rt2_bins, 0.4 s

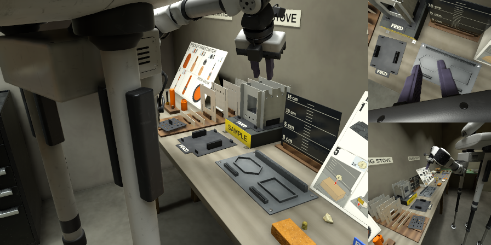R 590 -122 317, 46 10 -88, 13 -99 -4, 26. Base. Camera -136 -484 520, 68 62 -39, 65 -75 -4

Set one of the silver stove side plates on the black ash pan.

0 179 182 118 128 117 164 196 128 128 128
